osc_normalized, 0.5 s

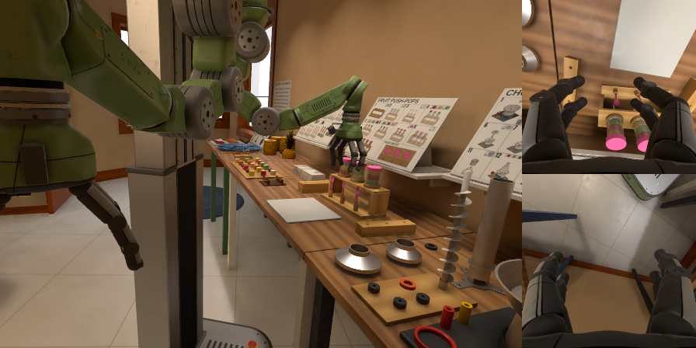R 66 -603 238, 0 0 -100, 71 70 0, 126, tips 18 -74 147, 18 74 147, -18 74 147, -18 -74 147. L 427 225 210, 1 1 -100, -59 81 0, 70, tips 18 43 147, 18 -43 147, -18 -42 146, -18 43 146. Base. Camera 317 -829 415, -17 95 -24, 98 19 5

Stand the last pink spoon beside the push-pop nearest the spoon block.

[0.000, 0.001, 0.000, 0.003, -0.002, 0.000, -1.00, 0.000, 0.000, 0.000, 0.000, 0.000, 0.000, 0.000, 0.000, 0.000, 0.000, 0.000, 0.000, -0.064, -0.100, 0.078, 0.000, 0.000, 0.000, -0.11, 0.000, 0.000, 0.000, 0.000, 0.000, 0.000, 0.000, 0.000, 0.000, 0.000, 0.000, 0.000, 0.000, 0.000, 0.000]
